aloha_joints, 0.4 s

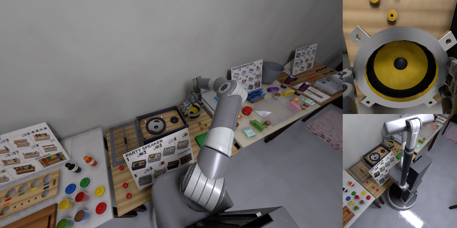R joints 48 69 40 69 -62 68 -116, 671 -300 106, 0 2 -100, -6 100 2, 152, tips 0 -95 174, 30 93 177, 0 100 172, -30 92 177. Torso joints 814. Base. Camera 13 132 939, 61 -21 -77, -32 -95 0
[0.841, 1.205, 0.697, 1.197, -1.086, 1.185, -2.021, 1.00, 0.000, -0.095, 0.174, 0.030, 0.093, 0.177, 0.000, 0.100, 0.172, -0.030, 0.092, 0.177, 0.814, 0.000, 0.000, 0.000]

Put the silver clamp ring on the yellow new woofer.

[0.838, 1.222, 0.689, 1.197, -1.087, 1.162, -2.001, 1.00, 0.000, -0.081, 0.180, 0.030, 0.083, 0.180, 0.000, 0.095, 0.175, -0.030, 0.084, 0.180, 0.814, 0.000, 0.000, 0.000]
